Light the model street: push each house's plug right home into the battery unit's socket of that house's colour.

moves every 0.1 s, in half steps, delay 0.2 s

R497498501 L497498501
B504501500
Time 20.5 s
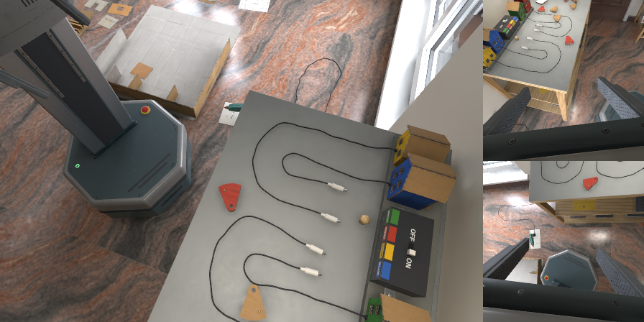C566 R426592340538592510457528414128e376552254 L507606412496567426400494500128e475616515

B516504500
B530507500
B541510500
B547512501
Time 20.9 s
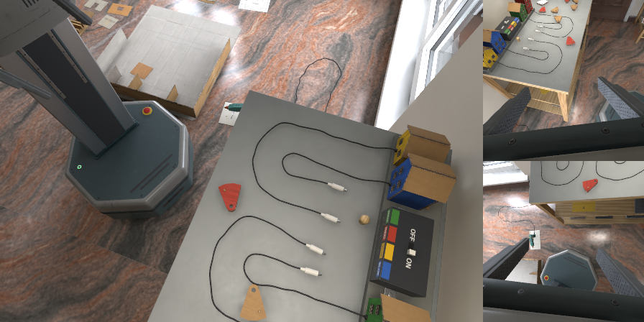C566 R430592337539592510457528414128e382552251 L512606410496567426400494500128e481616512

B547512501
B541510500
R488496504 B529507500
B515504500
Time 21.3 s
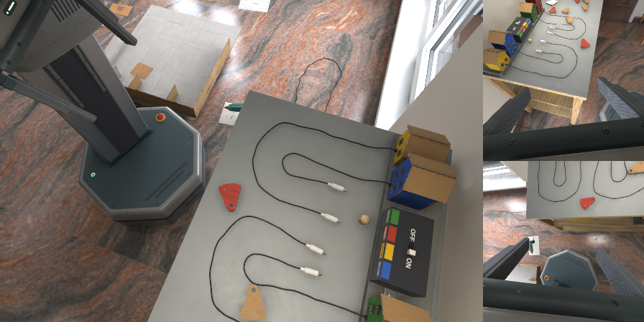C566 R451593327538592511457528414128e400552242 L532607399495567426400493500128e498616503

hold
hold
hold
L502500497
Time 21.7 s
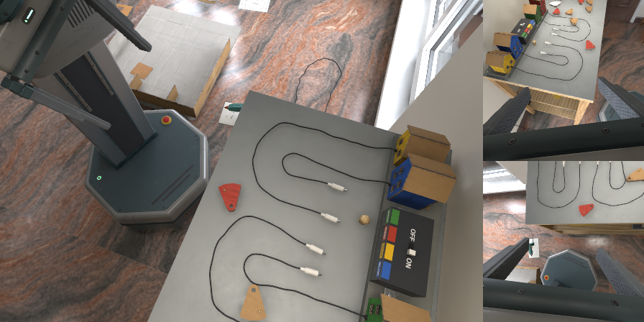C566 R452592326538592510457528414128e403551240 L533606398496567426400494500128e502616501

hold
hold
hold
hold
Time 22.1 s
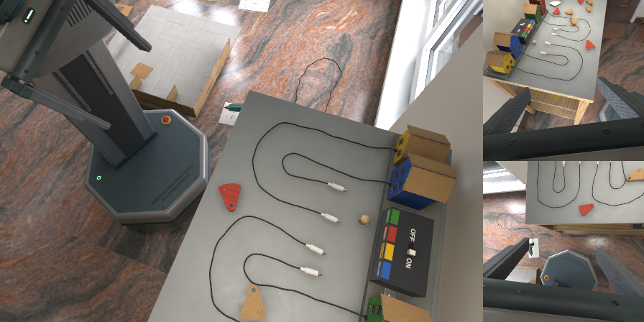C566 R453593325538592511457528414128e403552240 L534606398495567426400493500128e502616501

hold
hold
R508506496498500499500
R520514492497500498500
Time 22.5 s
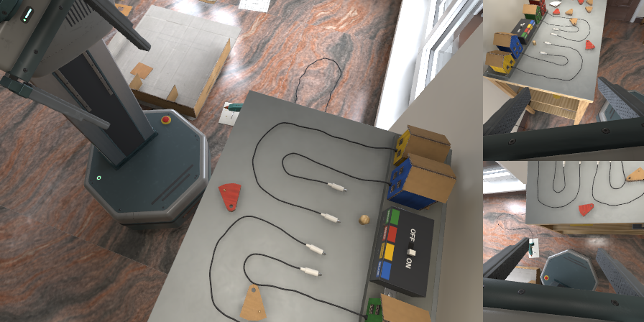C566 R453593325538592511457528414128e403552240 L534606398496567426400493500128e502616501

R543528483493500493500
R566542476489502491500
R586558468486502488500
R598566464484502487500
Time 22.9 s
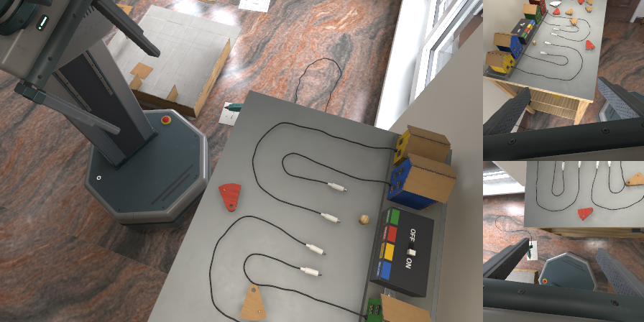C566 R459597323541591508457526413128e405556240 L534606398496567426400493500128e502616501

R605570461484502485500
R607570461482502483500e531558511
R608570459480504482500
R610570460480504482500
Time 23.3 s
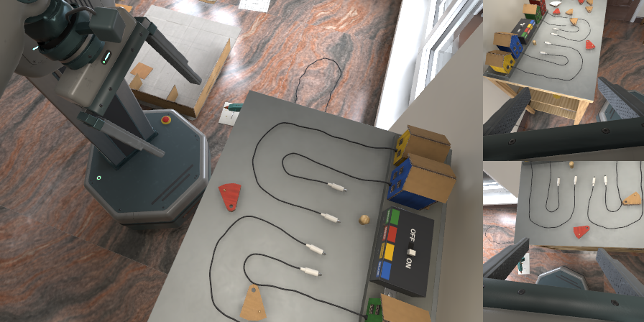C566 R476608317547588499458522412128e411566242 L534606398496567426400493500128e502616501

R610570460482504483500
R610568460482502483460
R608568459482502483460
R607568461482502483460e531548523
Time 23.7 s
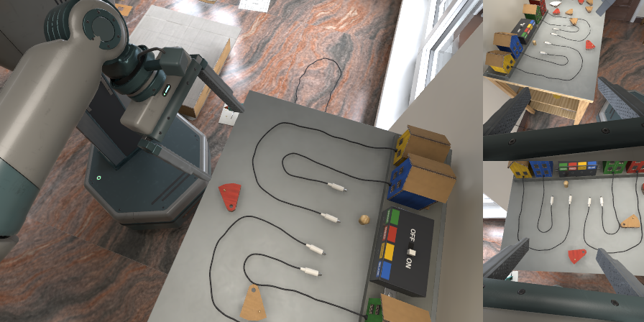C566 R495620311554584490458516411120e417575245 L534606398496567426400493500128e502616501

R607568461482502483476
R607568461482502483500
R610568460482502483500
R609570462482502483500
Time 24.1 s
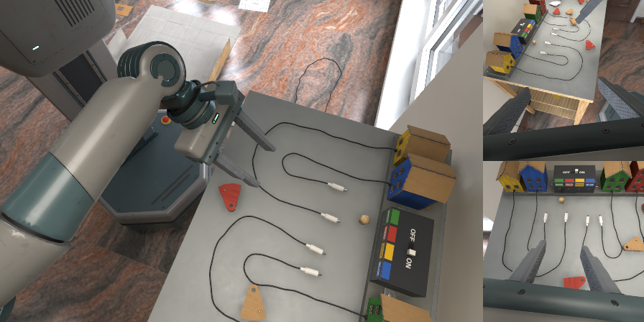C566 R516633303561577480458510410066e422583249 L534606398496567426400493500128e502616501

R609568462480502482500e540548541
R606566462482502483500e541546544
R601562463482502483500e540544545
R591556467484502487500
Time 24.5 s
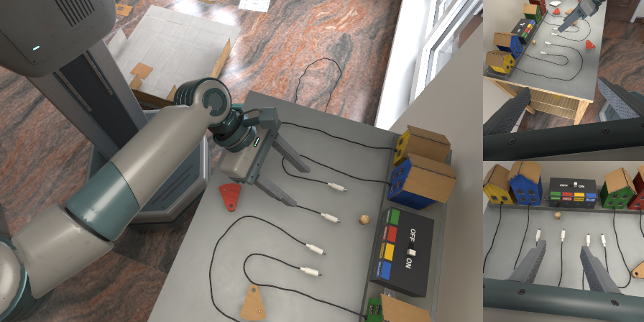C566 R532643298566570473457505410066e428591255 L534606398496567426400493500128e502616501

R571542472488500490500
R548530481491500492500
R527514489
hold
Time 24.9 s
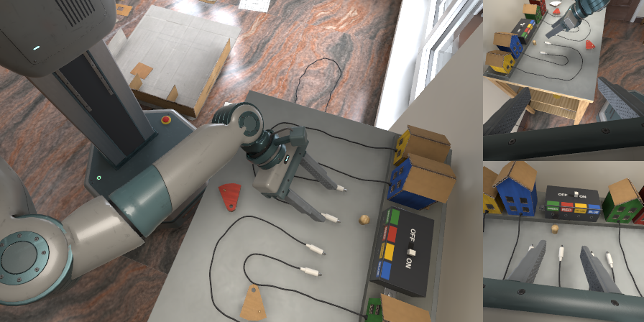C566 R545652293569564467457500410066e433597261 L534606398496567426400493500128e502616501

hold
hold
R497498501
hold
hold
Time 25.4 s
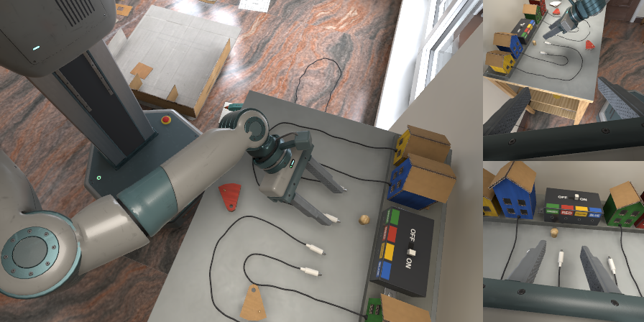C566 R547653293570563466457500410066e434598262 L534606398496567426400493500128e502616501

hold
R496496499
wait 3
R497506501500500500463
R498518499
R501540498
R505556496500498500500
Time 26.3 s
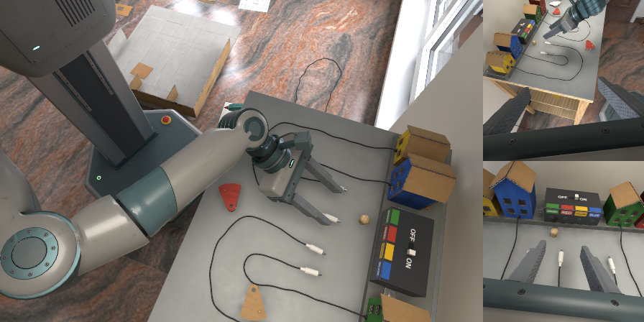C566 R547654293570563466457500410028e434598262 L534606398496567426400493500128e502616501

R508562496e500534514
R509558494e500532514
R509544494e503522514
R509534494
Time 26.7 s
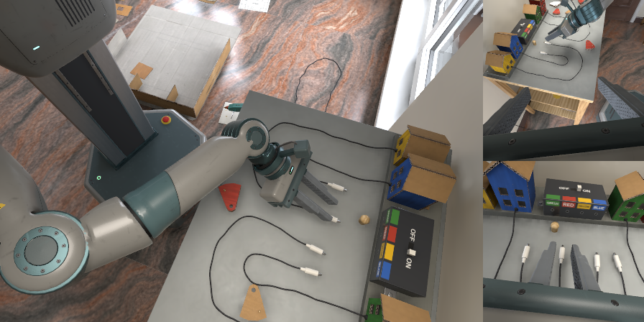C566 R548663292570563467458500409029e433604264 L534606398496567426400493500128e502616501

R509524494
R508518496
R505510496
hold
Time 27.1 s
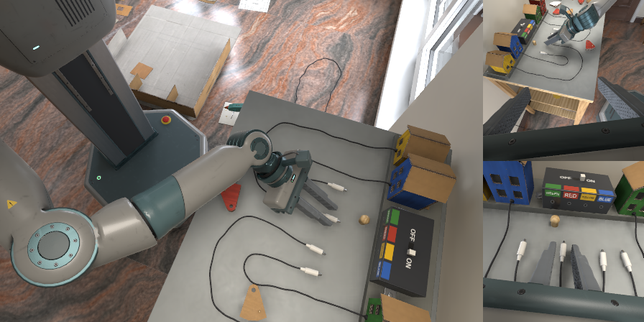C566 R550669291570563467458500409029e434607266 L534606398496567426400493500128e502616501

hold
R497498501501500498472
hold
hold
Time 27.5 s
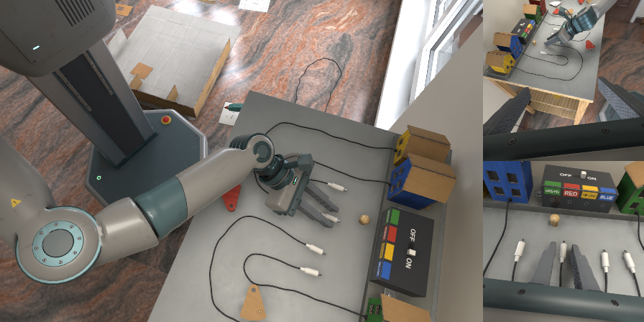C566 R551669291570563467458500409020e434607267 L534606398496567426400493500128e502616501

hold
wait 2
R501486498
R504474493
R515454481500498500500
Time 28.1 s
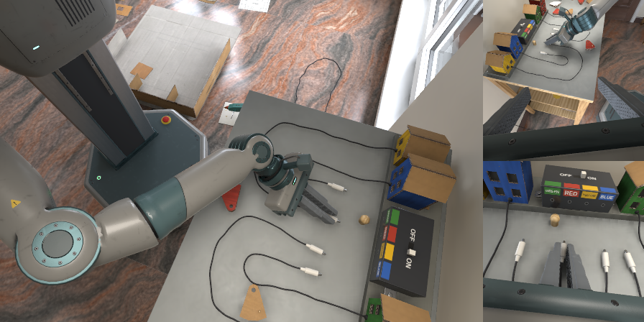C566 R550670291571563467458500409011e434607266 L534606398496567426400493500128e502616501

R523444465500496500500
R532450440500490500500
R535468425500488500500e494462480
R535484425500488500500
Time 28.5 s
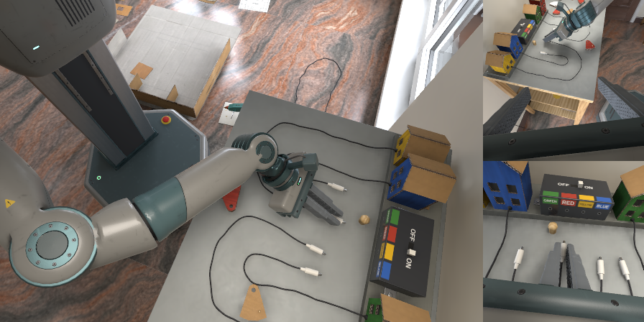C566 R554663287571563468459500409011e434602264 L534606398496567426400493500128e502616501

R535494439
R532500462
R527500477
R518498488
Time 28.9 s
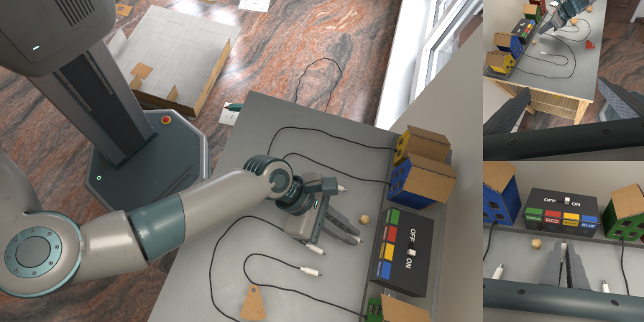C566 R560661275572563473464500407011e434598263 L534606398496567426400493500128e502616501

hold
hold
R497498501
hold
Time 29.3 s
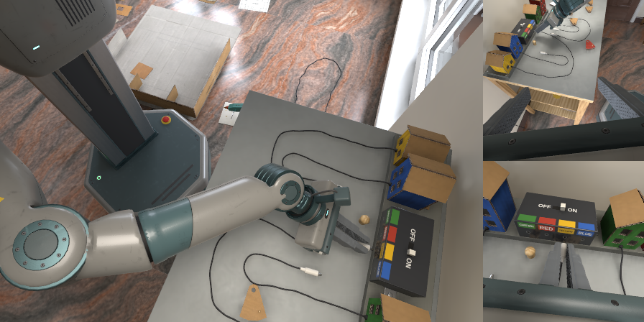C566 R563661273573563473465500406011e436598264 L534606398496567426400493500128e502616501

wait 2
R503498499500498500500
R507498497
R511498495
R511498495
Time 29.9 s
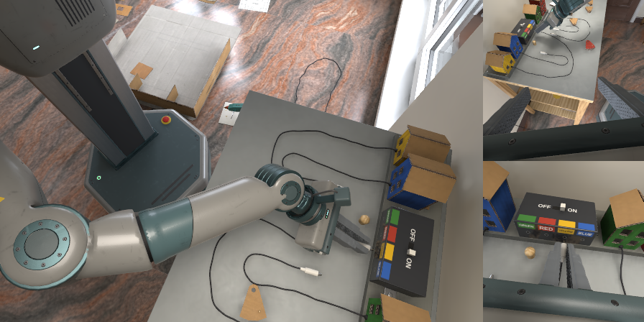C566 R564661273573563473465500406011e436598265 L534606398496567426400493500128e502616501

R511498495
R511496495
R512496496
R513496494
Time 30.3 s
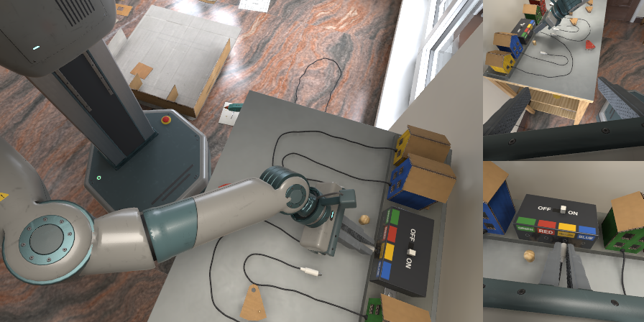C566 R566661273573563473465500406011e437598266 L534606398496567426400493500128e502616501

R516496494
R517496492
hold
R513498494
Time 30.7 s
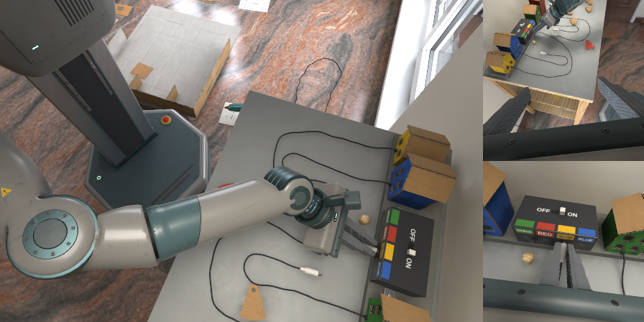C566 R567661272572564473465500406011e439598268 L534606398496567426400494500128e502616501

hold
hold
hold
hold
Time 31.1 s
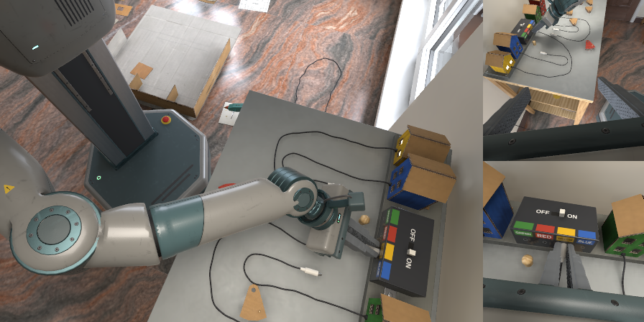C566 R568661272572564473465500406011e439598269 L534606398496567426400494500128e502616501

R501496498
R497496501
R494496501
hold
hold
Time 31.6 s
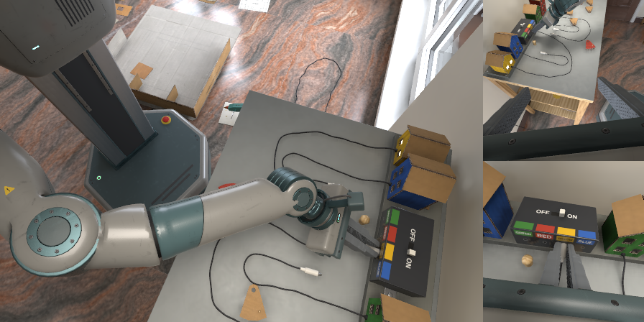C566 R568661272572564473465500406011e439598268 L534606398496567426400493500128e502616501

hold
hold
R496496502501500498517
hold
hold
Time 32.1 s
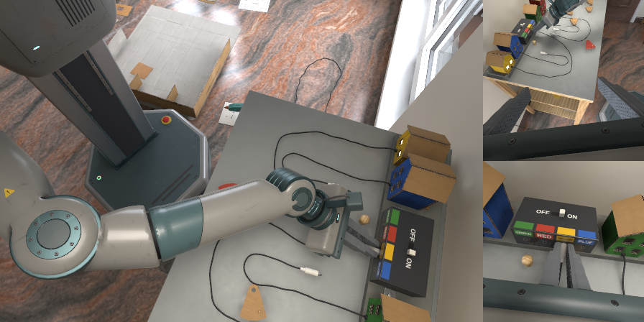C566 R568661272573563473465500406012e438598268 L534606398496567426400493500128e502616501

R497498501500500500500
R497496501
R492488502
R482478505e496482488
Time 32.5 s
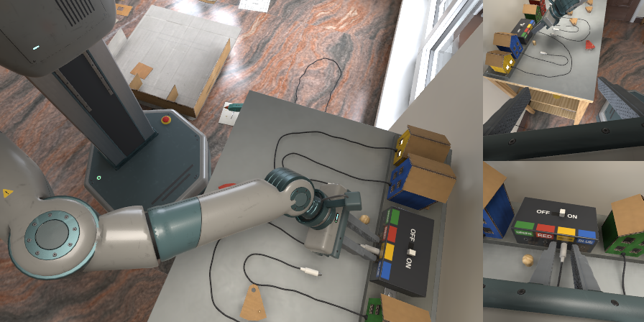C566 R567661272573563473465501406028e438599267 L534606398496567426400493500128e502616501

R463468509
R442464515500502500500
R417474517500506500500
R400488518500510500500
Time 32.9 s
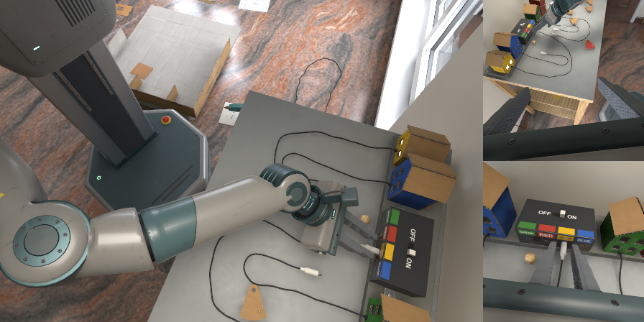C566 R563657273573563473465500406028e435596263 L534606398496567426400493500128e502616501

R385502518501512503500
R381508517501514503500e446512458
R385510518501512503500e449516464
R394512516500512500500e455516470
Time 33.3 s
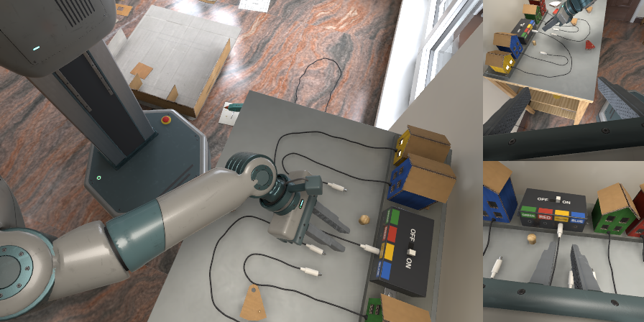C566 R546656276571563469460500409028e426597255 L534606398496567426400493500128e502616501

R416510512500510500500
R440508508
R465502506
hold
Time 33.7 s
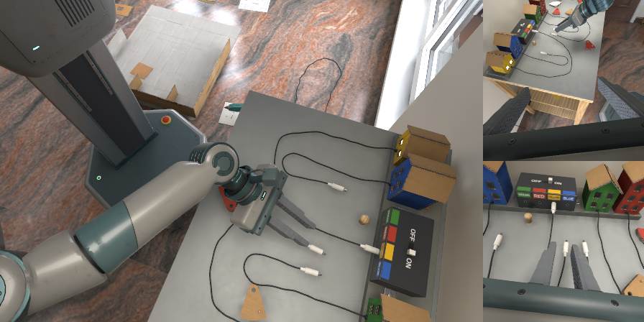C566 R530658279569563465454500411028e419599250 L534606398496567426400493500128e502616501

hold
hold
hold
R503504495
R511512491
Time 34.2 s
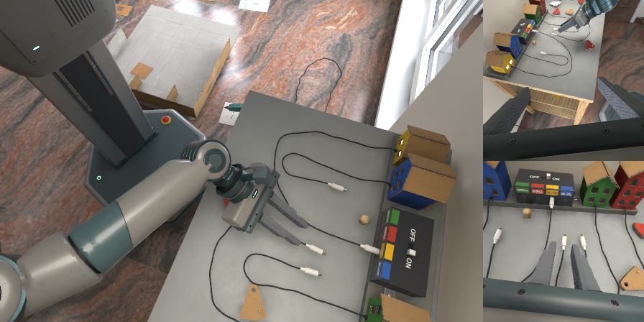C566 R529658279569564465454500411028e418600250 L534606398496567426400493500128e502616501

R525524483
R537534476
R538538475500498500500
R534536477
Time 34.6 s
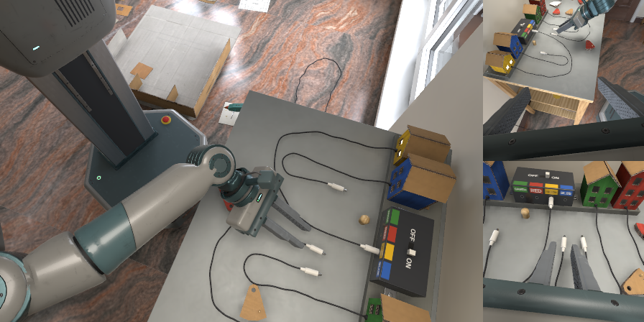C566 R533662277568564465454500411028e419602251 L534606398496567426400493500128e502616501

R525528483
R518524488500500500500e513508513
R514520490
R512516493
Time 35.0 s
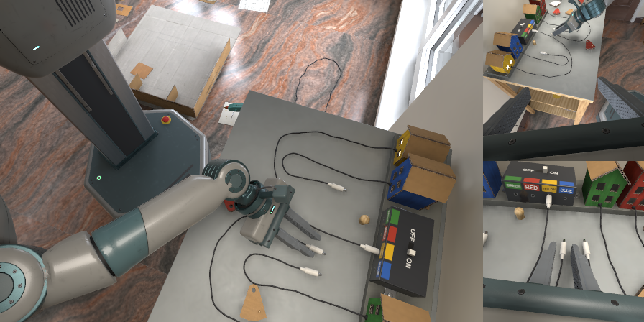C566 R538667274569564465455500411028e421604254 L534606398496567426400493500128e502616501

hold
R501504498
hold
R498498499500500500472
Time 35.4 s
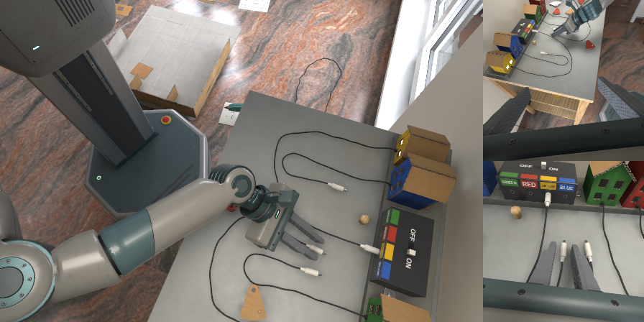C566 R540670273568564465455500411028e422605255 L534606398496567426400493500128e502616501

hold
hold
hold
hold
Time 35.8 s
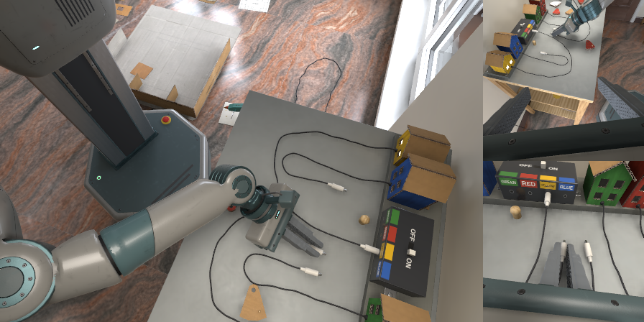C566 R540670273568564465455500411011e423605255 L534606398496567426400493500128e502616501

hold
R498486499
R504472498
R514446500
R530430505500498500500
R556434525500492500500e545456522
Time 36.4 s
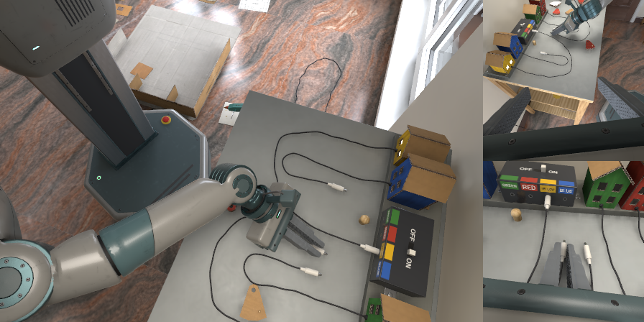C566 R541666272568564465455500411011e423603255 L534606398496567426400493500128e502616501

R578450542500486500500e558462538
R589474554500482500500e566478553
R587490553501482498500e562492558
R573506538
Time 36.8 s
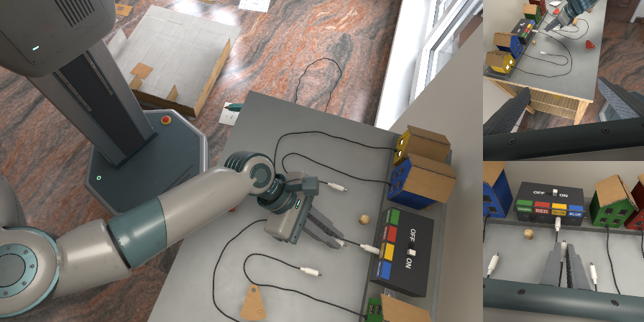C566 R553658278570564469460500408011e431596260 L534606398496567426400493500128e502616501

R558514521501492498500
R541520508
R529518500
R516512498
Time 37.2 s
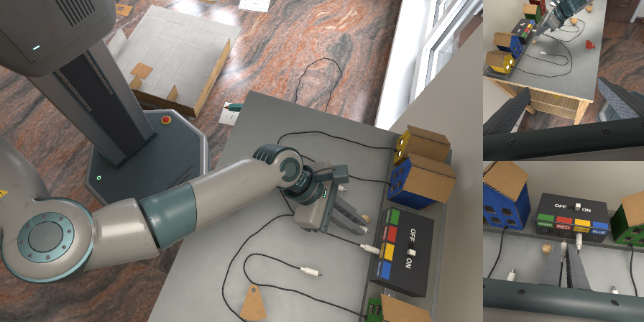C566 R564660283572564474466500406011e439597267 L534606398496567426400493500128e502616501

hold
hold
R498498499
hold
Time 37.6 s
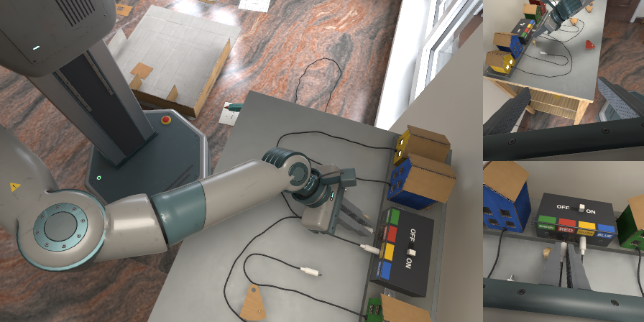C566 R566662282572564474466500406011e440598269 L534606398496567426400493500128e502616501

hold
R503498499
R508496496
R511496495
R511496495
R511496495
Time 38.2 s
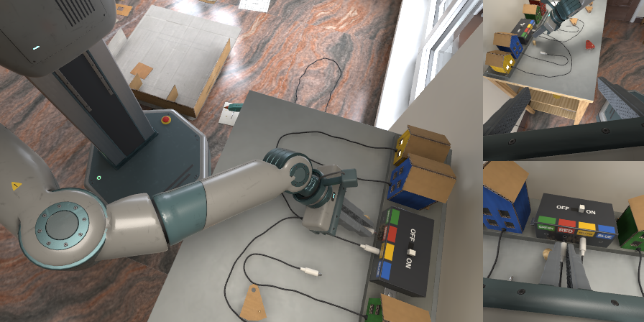C566 R567662282572564474466500406011e441598271 L534606398496567426400493500128e502616501

R511496495
R512496493
R514496493
R517496492
